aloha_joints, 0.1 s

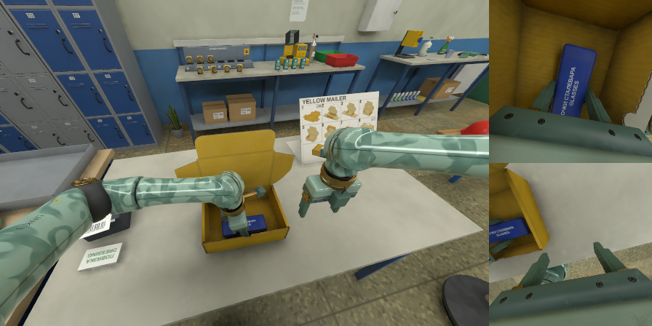R joints 108 43 -105 117 121 -96 88, 432 -173 926, -3 -1 -100, 25 -97 0, 85. L joints 73 26 -88 105 90 -89 31, 433 35 799, 6 -20 -98, -97 -26 0, 55. Torso joints 283. Base. Head 5 43. Camera 172 8 1324, 73 7 -68, 9 -100 0
[1.272, 0.460, -1.530, 1.840, 1.563, -1.561, 0.539, 0.50, 1.879, 0.749, -1.826, 2.039, 2.118, -1.673, 1.528, 0.77, 0.283, 0.000, 0.000, 0.000, 0.092, 0.742]

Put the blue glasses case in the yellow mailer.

[1.286, 0.462, -1.528, 1.851, 1.579, -1.573, 0.550, 0.60, 1.869, 0.755, -1.818, 1.989, 2.099, -1.670, 1.491, 0.77, 0.283, 0.000, 0.000, 0.000, 0.092, 0.742]
